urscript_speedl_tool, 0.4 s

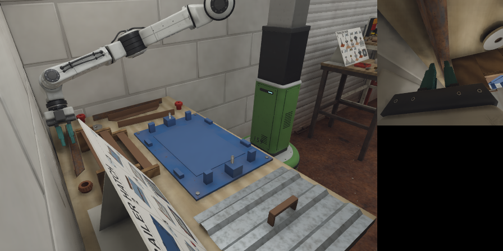R -463 454 744, 25 87 -43, 87 -1 49, 22. Base. Camera 493, -2 48 88, 100 4 0

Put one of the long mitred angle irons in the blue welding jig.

speedl(in_tool([0.011, -0.001, 0.021, 0.00, 0.00, 0.00]), a=5)
rq_move(196)
set_base([0.000, 0.000, 0.000])
